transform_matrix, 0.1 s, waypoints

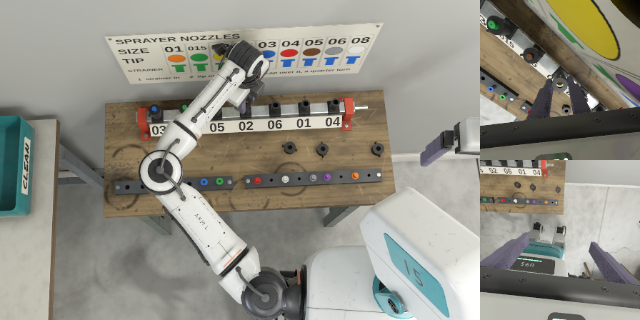R 300 -100 494, 0 0 -100, 0 -100 0, 128. L 526 306 129, 0 0 -100, 84 -54 0, 30. Base. Camera 46 279 1399, 25 2 -97, 6 -100 -1
right matrix: 1.000 0.000 0.000 0.300 0.000 -1.000 0.001 -0.100 0.000 -0.001 -1.000 0.494; gripper: 0.128
left matrix: 0.541 0.841 -0.005 0.526 0.841 -0.541 -0.001 0.306 -0.003 -0.004 -1.000 0.129; gripper: 0.030
base: 0.000 0.000 0.000

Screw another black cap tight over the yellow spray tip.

left matrix: 0.528 0.849 -0.003 0.526 0.849 -0.528 0.001 0.306 -0.001 -0.003 -1.000 0.125; gripper: 0.021
base: 0.000 0.000 -0.001
